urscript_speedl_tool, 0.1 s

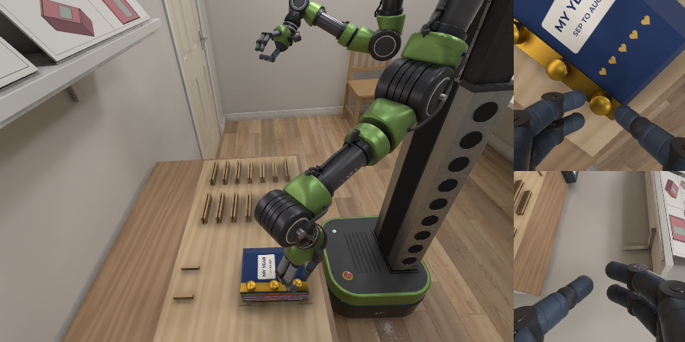R 1 237 993, -70 21 -68, -15 -98 -15, 11, tips 0 -14 145, 12 14 147, -12 14 147. L 54 562 312, -11 99 -8, 84 13 53, 25, tips 0 22 146, 12 -21 147, -12 -20 147. Base. Camera 1452, -4 62 79, 100 7 0

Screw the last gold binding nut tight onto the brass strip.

speedl(in_tool([0.002, 0.001, 0.002, 0.00, 0.00, 0.00]), a=5) # right
rq_move(233) # right
set_thumb([0.000, 0.000, 0.000]) # right
set_index([0.000, 0.000, 0.000]) # right
set_middle([0.000, 0.000, 0.000]) # right
speedl(in_tool([-0.001, -0.002, -0.004, -0.03, -0.29, -2.17]), a=5) # left
rq_move(203) # left
set_thumb([0.000, 0.000, 0.000]) # left
set_index([0.000, 0.000, 0.000]) # left
set_middle([0.000, 0.000, 0.000]) # left
set_base([0.000, 0.000, 0.00])
